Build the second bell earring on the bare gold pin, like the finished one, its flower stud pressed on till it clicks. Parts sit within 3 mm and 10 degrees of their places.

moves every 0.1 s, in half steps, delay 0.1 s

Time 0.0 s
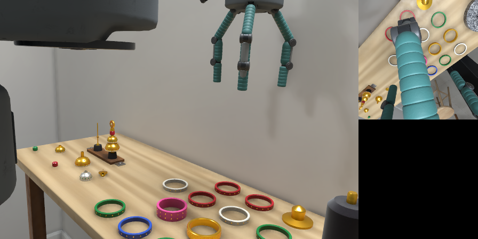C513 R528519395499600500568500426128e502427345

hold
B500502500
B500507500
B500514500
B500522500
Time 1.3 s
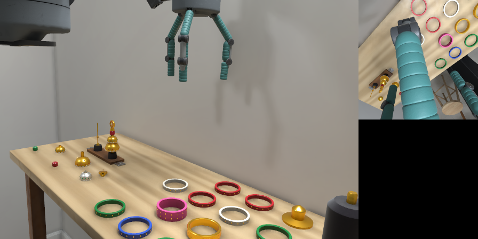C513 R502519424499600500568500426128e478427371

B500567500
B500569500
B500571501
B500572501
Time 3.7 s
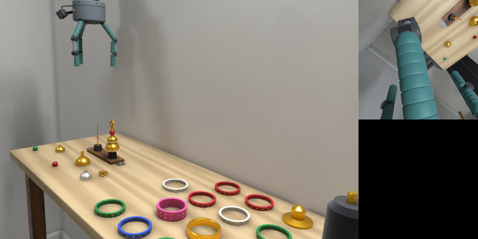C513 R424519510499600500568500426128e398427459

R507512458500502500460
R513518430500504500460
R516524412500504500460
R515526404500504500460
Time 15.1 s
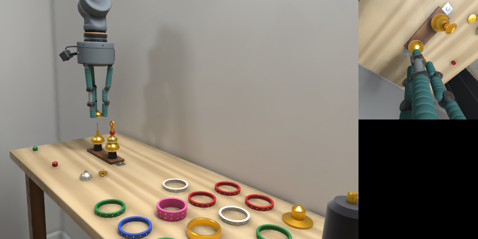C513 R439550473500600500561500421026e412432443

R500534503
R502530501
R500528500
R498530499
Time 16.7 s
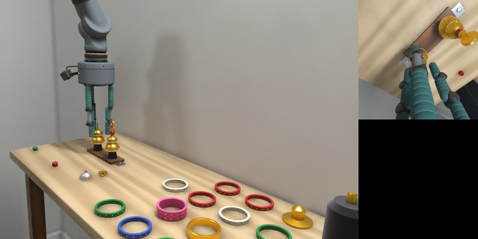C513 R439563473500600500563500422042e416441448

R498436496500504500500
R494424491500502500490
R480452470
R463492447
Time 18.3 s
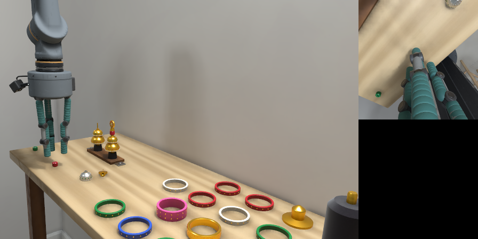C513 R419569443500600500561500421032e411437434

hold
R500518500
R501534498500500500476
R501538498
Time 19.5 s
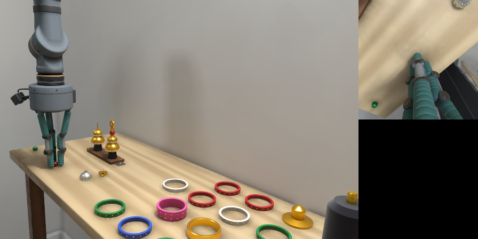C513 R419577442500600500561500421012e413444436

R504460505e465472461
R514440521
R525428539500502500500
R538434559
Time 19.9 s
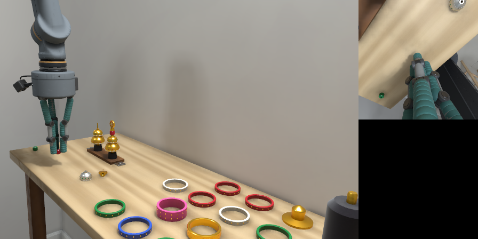C513 R421566445500600500561500421012e408438431

R547442571499504502500
R548446572500504500500
R550450570501504498500
R548458572
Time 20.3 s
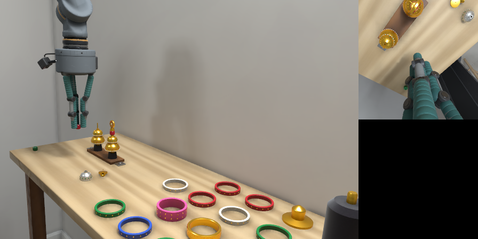C513 R430554460499600500559500419012e407432433

R545470567498502499500
R531492546498502499500
R516510525
R507512508
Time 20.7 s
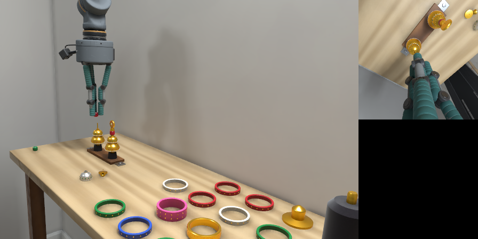C513 R438549472499600499557499418012e410434440

hold
hold
hold
R499508502
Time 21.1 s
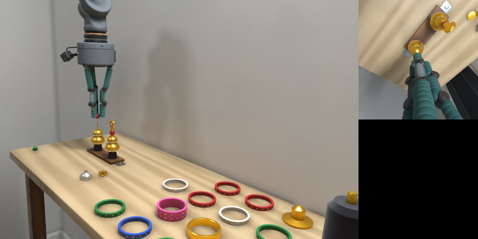C513 R439550473500600500557500418012e411435441

R500518503
R500524503
R500526500
R500526500
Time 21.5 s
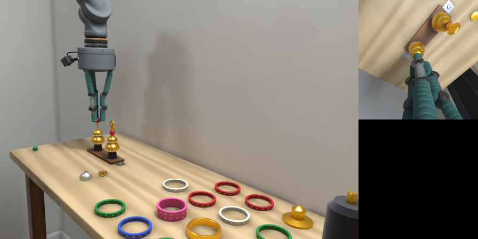C513 R439554473500600499557500418012e412437443

R500524500
R500516500
hold
hold
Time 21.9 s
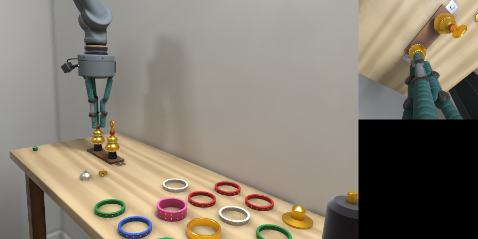C513 R439558473500600500557500418012e414439444

hold
R500502500500498500515
R500502500500496500500
hold
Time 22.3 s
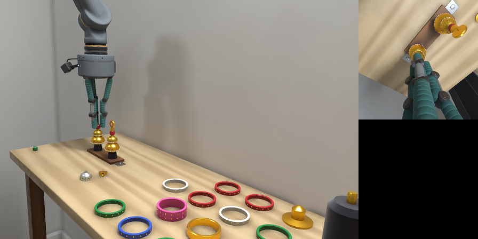C513 R439558473500600500558500419016e414439444

R500496500
R500476500500502500500
R501454496500506500500
R507436480500516500500
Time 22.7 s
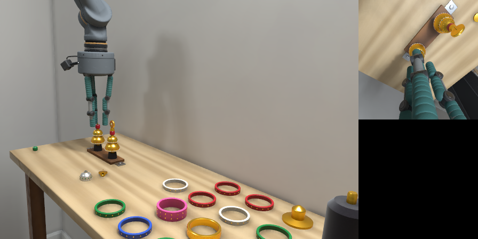C513 R439555473500600500558500418027e413438443

R512432464500526500503
R515454451500532500500
R517482445499536502500
R519498445499538502500
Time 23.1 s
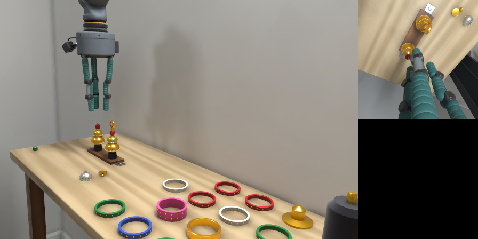C513 R442543463500600500537500407030e410430433

R520502447500538500500
R519502445500538500500e507502460
R518502443500536500500
R518504443500536500500
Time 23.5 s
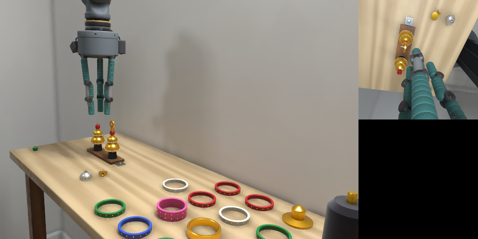C513 R446544453500600500512500401030e412429427

R518504446500538500500
R518506446500538500500
R518514446500536500500
R519542449500534500500
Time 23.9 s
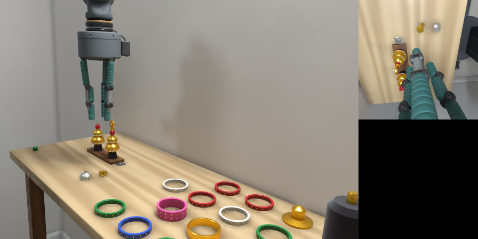C513 R450545440500600500481500402030e414430417

R517570458498530499500
R509590474498518499500
R503592490
R500572497500502500500
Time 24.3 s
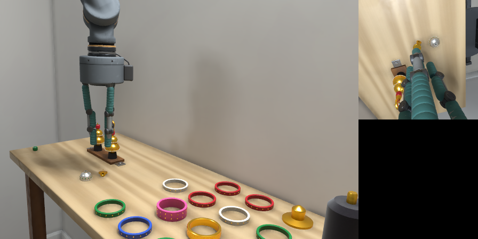C513 R453561433500600500466500406030e421437417

R500546500
R502520501
hold
hold
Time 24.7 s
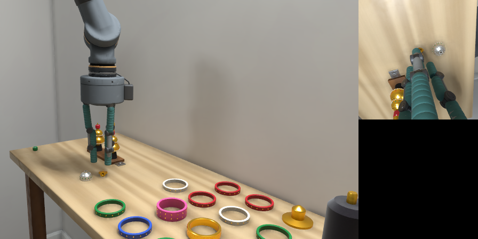C513 R453569433500600500466500406030e426445419

hold
R500500500500486500500
R500500500500468500500
R499500502500448500500
R499504502500434500500e495508496
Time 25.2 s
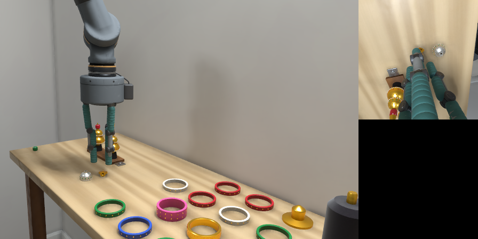C513 R453569433500600500477500403030e426444419

R499516502500440500500
R497530500500454500500
R499534502500474500500
R500530500500490500482
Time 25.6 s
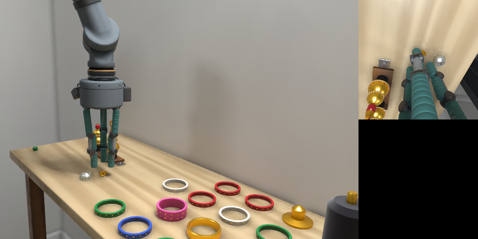C513 R452574433500600500522500402030e427449420

R500520500
R500512500
R500506500
hold
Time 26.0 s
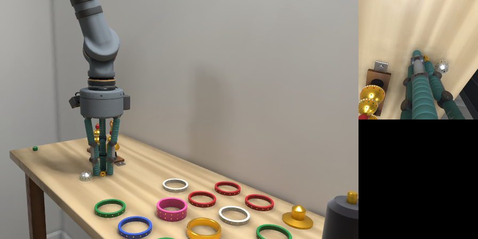C513 R452577433500600500524500403021e428451420

hold
hold
hold
R500502500
R500482500
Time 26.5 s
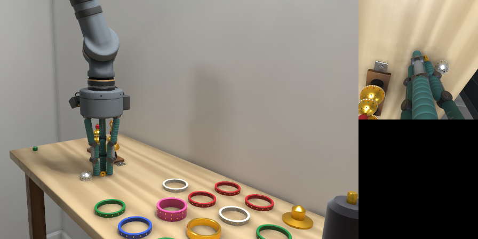C513 R452577433500600500524500403020e428451420

R500456500
R498422499
R498400499
R498392503503502502500
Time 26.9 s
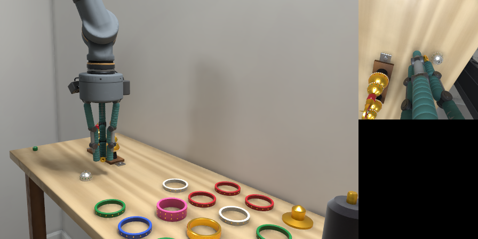C513 R452565433501600500524500403020e425444418

R497394508509504504500
R491406518524506508500
R487420530540510513500
R487442538549512515500
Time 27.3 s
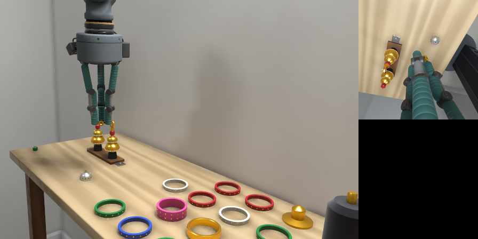C513 R451543436497599512520513403020e415430411

R487462543554512515500
R486476545555512514500
R486482545556512512500
R486490545557514508500e509542449
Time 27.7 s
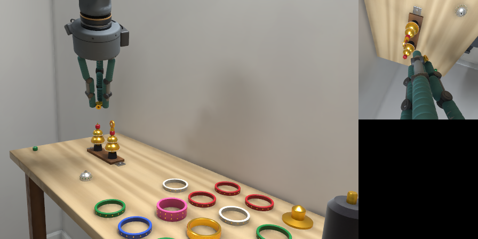C513 R447535447489584553507554416020e415431396

R486500545558514504500
R485508544556514499500
R487516543554516498500e539570479
R487524543555516497500e553582490
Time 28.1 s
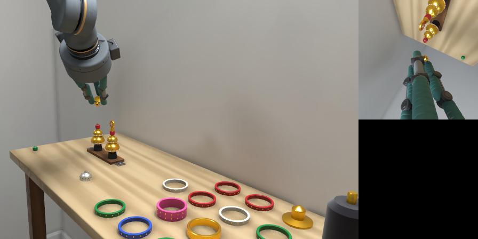C513 R444537456496556583499583444020e419444389

R487530543554516495500e560608500
R487534540554516495500e557632508
R488536539553516493500
R489538537552516491500
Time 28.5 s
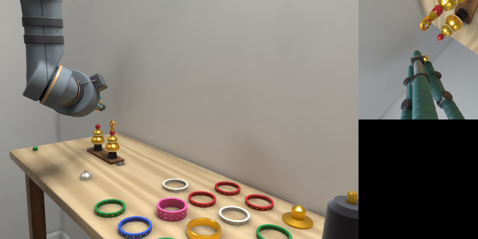C513 R441543464506524597497597476020e428462390

R486540532548516493500
R487532523536512495500
R491520516522506497500
R495510506511502498500e506538512
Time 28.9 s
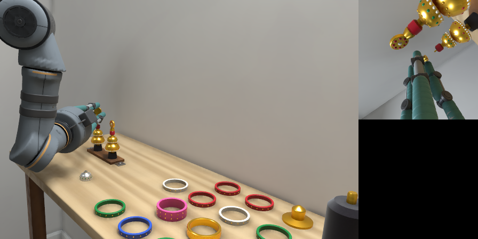C513 R439550470515492599501600507020e428494396

Re515512506
hold
hold
R499508502500500497500
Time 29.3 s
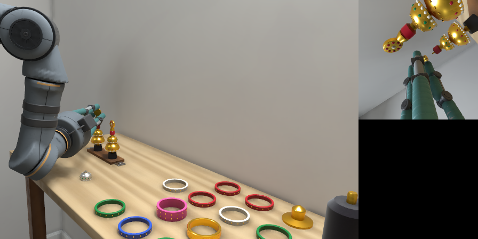C513 R439551471516489598502599510020e429499398

R500514503499502494500
R500516503
R499514502500500497500
R500512500498500499500
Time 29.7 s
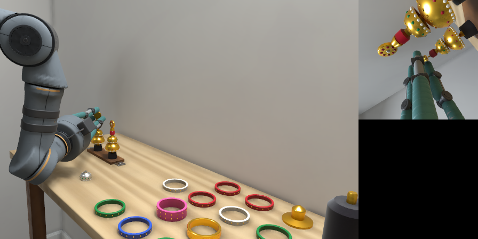C513 R439553471516489598505599510020e429502398

R500510500
hold
R500502500
hold
hold
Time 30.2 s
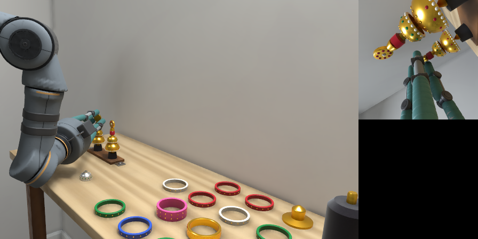C513 R438555471516489598505599510020e429503399

R500502500500500497519
R500502500499500494500
hold
hold
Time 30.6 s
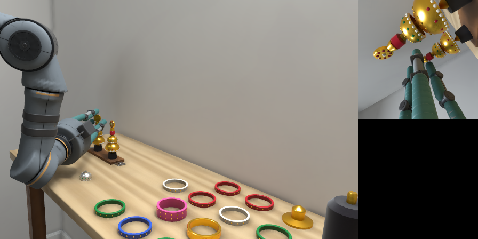C513 R439555471516489598507599510031e428504398

hold
R500498500497500500500
R500498500490498507500
R503496500479494514500
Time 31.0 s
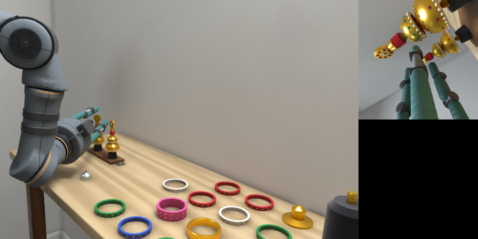C513 R438555471516493599505600506040e429501398

R504494501465490519500
R504492501453488522500
R502492501446488522500
R500494500444490521500
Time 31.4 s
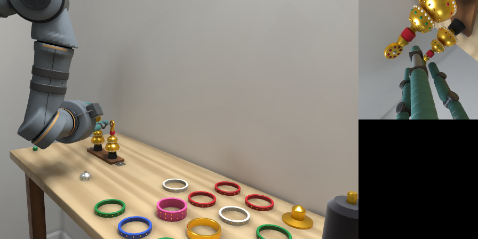C513 R439553471507526596491596474040e435474399

R500496500444490518500
R499498502442492516500
R499498502440494512500
R499500502440494510500
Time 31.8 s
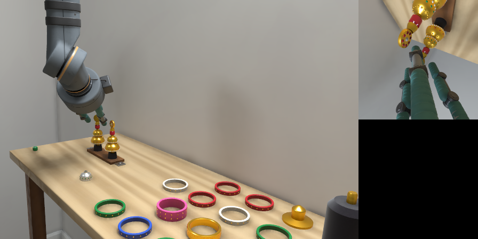C513 R439552471496564577482575436040e430447410

R499500504440496507500
R501502506440498502500
R501504506446498499500
R501504506450498497500
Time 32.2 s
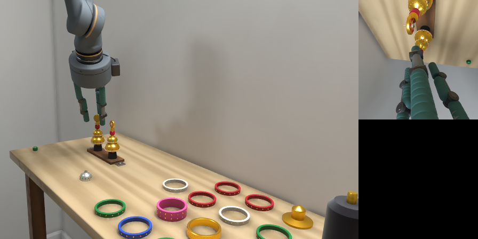C513 R439552471492588547482545413040e424434423

R501504506454498495500
R500504507456500492500
R498504506459500491492
R499504504464498491500
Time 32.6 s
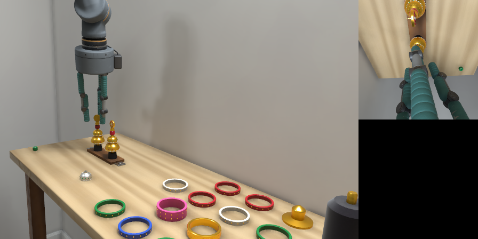C513 R438553472496599517483516403040e417429441

R502504501472498494500
R503504500482500497500
R501502498
hold
